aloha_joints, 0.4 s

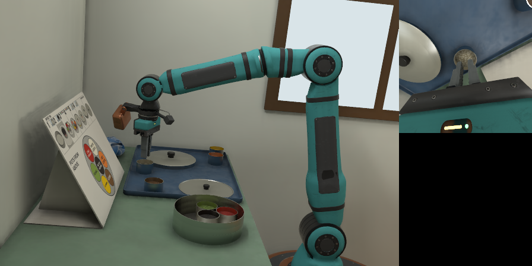R joints 0 5 103 0 71 16, 698 -2 71, 0 0 -100, 27 96 0, 13. Camera 515 1439 511, 1 -97 -24, -99 -3 10
[0.003, 0.092, 1.801, 0.001, 1.242, 0.275, 0.12]

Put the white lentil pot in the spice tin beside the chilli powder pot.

[0.003, 0.098, 1.820, 0.003, 1.218, 0.275, 0.12]
